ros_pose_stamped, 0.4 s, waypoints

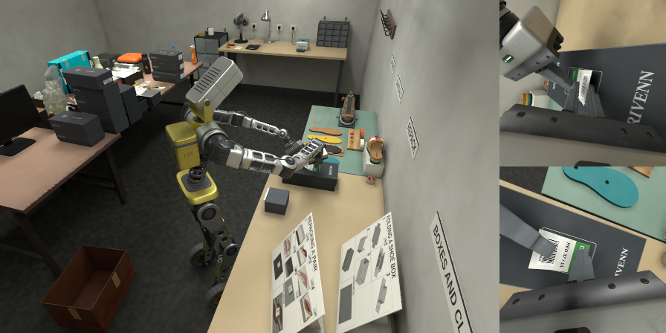R 638 -156 111, 30 28 -91, 94 -23 24, 0. L 591 -110 120, 29 -74 -61, -47 44 -76, 14. Base. Camera -328 -1241 1141, 36 72 -59, 89 -45 -1
right_pose: {position: {x: 0.6381, y: -0.1562, z: 0.1105}, orientation: {x: -0.755, y: -0.620, z: -0.210, w: 0.012}}
right_gripper: {position: 0.0000}
left_pose: {position: {x: 0.5906, y: -0.1104, z: 0.1205}, orientation: {x: -0.290, y: 0.848, z: -0.443, w: 0.021}}
left_gripper: {position: 0.0143}
base: {forward: 0.0000, left: 0.0000, turn_left: 0.000}

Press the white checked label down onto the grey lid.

right_pose: {position: {x: 0.6379, y: -0.1570, z: 0.1062}, orientation: {x: -0.756, y: -0.621, z: -0.208, w: 0.012}}
left_pose: {position: {x: 0.5815, y: -0.1004, z: 0.1201}, orientation: {x: -0.290, y: 0.848, z: -0.443, w: 0.020}}
base: {forward: -0.0003, left: 0.0000, turn_left: 0.000}
